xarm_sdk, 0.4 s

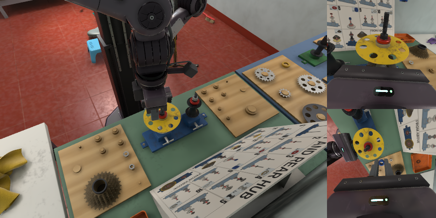R 461 -85 226, 1 0 -100, 96 -29 1, 16. L 423 -39 99, 94 -25 -21, -26 -97 0, 24. Base. Camera 746 -216 653, -53 30 -80, 49 87 0
right.set_servo_cartesian([461.4, -85.3, 226.3, 179.7, 0.0, 73.0])
right.set_gripper_position(122)
left.set_servo_cartesian([422.5, -38.5, 98.8, 179.6, -77.8, -14.6])
left.set_gripper_position(182)
base.move(0.0, 0.0, 0.0)

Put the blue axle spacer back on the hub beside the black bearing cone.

right.set_servo_cartesian([425.5, -40.5, 215.9, 180.1, -0.1, 80.0])
right.set_gripper_position(3)
left.set_servo_cartesian([422.1, -37.8, 99.1, 179.5, -77.9, -14.4])
left.set_gripper_position(2)
base.move(-0.2, 0.2, 0.0)
